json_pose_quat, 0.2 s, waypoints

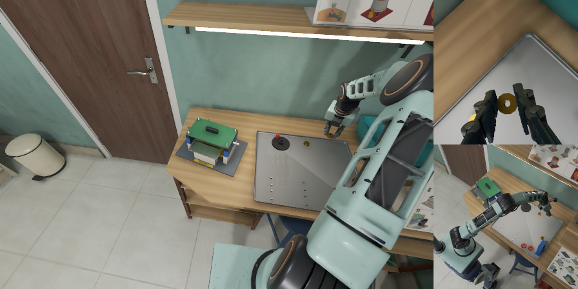R 652 -304 118, 23 -25 -94, -54 -84 9, 25. Base. Camera -4 146 736, 63 9 -77, 14 -99 0
{"arm": {"position": [0.652, -0.304, 0.118], "rotation": [0.089, 0.947, -0.271, 0.149], "gripper": 0.025}, "base": [0.000, 0.000, 0.000]}

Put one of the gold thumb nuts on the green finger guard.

{"arm": {"position": [0.637, -0.195, 0.153], "rotation": [0.027, 0.992, -0.053, 0.107], "gripper": 0.017}}
